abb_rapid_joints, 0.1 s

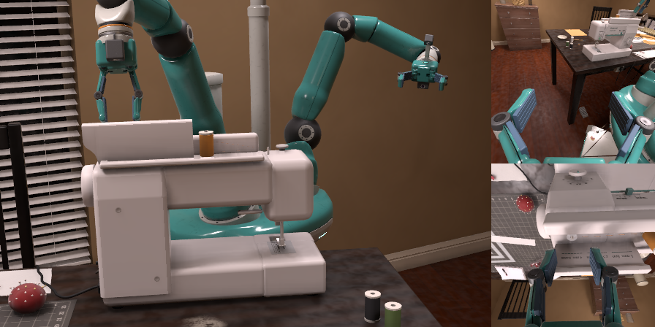R joints 62 -3 62 -2 86 -21, 228 -628 345, 24 -23 -94, 70 72 1, 46. L joints 46 2 100 53 101 63, 372 315 302, 33 -91 -24, -93 -36 7, 96. Torso joints 535. Camera 1196 -1438 542, -62 75 -23, 77 63 -3
T_ROB_R: MoveAbsJ [62.4,-3.2,61.6,-2.0,85.7,-21.1], vmax, fine, tool0;
T_ROB_R: g_MoveTo 46.4;
T_ROB_L: MoveAbsJ [45.7,2.4,100.3,52.7,101.4,62.7], vmax, fine, tool0;
T_ROB_L: g_MoveTo 96.0;
Set_torso [534.8];

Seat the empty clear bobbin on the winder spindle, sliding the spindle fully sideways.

T_ROB_R: MoveAbsJ [63.0,-8.3,65.1,-1.6,87.4,-21.7], vmax, fine, tool0;
